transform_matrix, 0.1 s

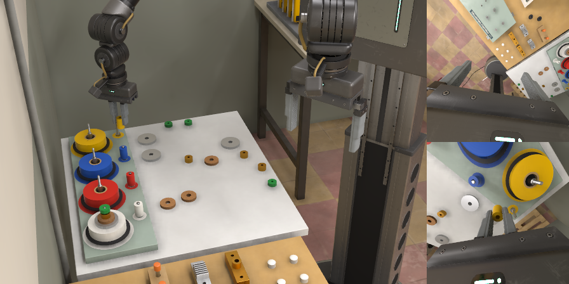R 350 -633 108, 0 0 -100, 28 -96 0, 21. L 603 142 468, 0 0 -100, 0 -100 0, 110. Base. Camera 1431 542 1041, -66 -51 -54, -60 80 -3
right matrix: 0.961 0.276 -0.001 0.350 0.276 -0.961 0.004 -0.633 0.000 -0.004 -1.000 0.108; gripper: 0.021
left matrix: 1.000 0.000 0.000 0.603 0.000 -1.000 0.000 0.142 0.000 0.000 -1.000 0.468; gripper: 0.110
base: 0.000 0.000 0.000

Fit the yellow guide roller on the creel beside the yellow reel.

right matrix: 0.948 0.318 -0.005 0.328 0.318 -0.948 -0.004 -0.671 -0.006 0.002 -1.000 0.105; gripper: 0.013
